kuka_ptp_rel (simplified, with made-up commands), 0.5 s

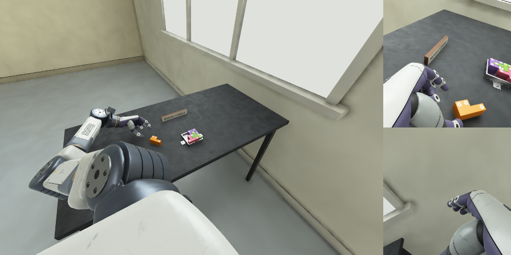R joints 42 21 -31 130 14 -86 104, 562 -51 338, 50 74 -44, 84 -54 4, 96, tips 15 -12 123, 21 106 124, 4 106 125, -13 107 122, -28 104 102. L joints -50 38 70 69 116 -74 -24, 167 688 63, 45 -59 -67, -79 -61 0, 35, tips 15 -12 124, 15 -81 126, 6 -43 74, -10 -40 66, -21 -39 60. Torso joints 669. Camera 92 72 607, 37 64 -67, 86 -50 0

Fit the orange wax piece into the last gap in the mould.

R: PTP_REL {A1 -0.02, A2 0.03, A3 0.05, A4 0.03, A5 0.04, A6 0.01, A7 -0.01}
L: PTP_REL {A1 0.02, A2 -2.17, A3 -1.17, A4 5.64, A5 -1.28, A6 2.84, A7 2.97}
L: GRIP(26.3)
L: SET_thumb({thumb_x -0.1, thumb_y -8.5, thumb_z -1.1})
L: SET_index({index_x 0.0, index_y 8.2, index_z -1.0})
L: SET_middle({middle_x 0.0, middle_y 0.0, middle_z -2.1})
